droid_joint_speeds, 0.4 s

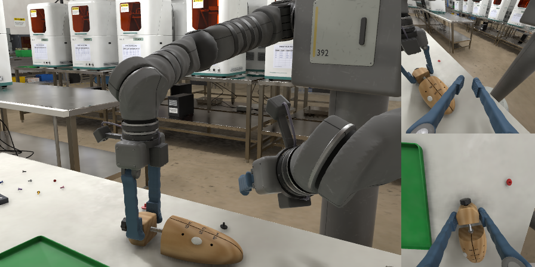R joints 77 -1 -86 39 -133 99 69, 665 -11 835, 0 0 -100, -85 -52 0, 52. L joints 69 41 -83 69 -67 97 -130, 528 133 921, -36 -82 -44, -91 40 -2, 21. Camera 975 562 1160, -59 -77 -24, -79 61 0

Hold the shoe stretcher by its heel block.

[0.00, 0.11, 0.04, -0.04, -0.01, 0.00, 0.28, 0.39, 0.00, -0.05, 0.01, -0.17, 0.01, 0.06, -0.05, 0.83]
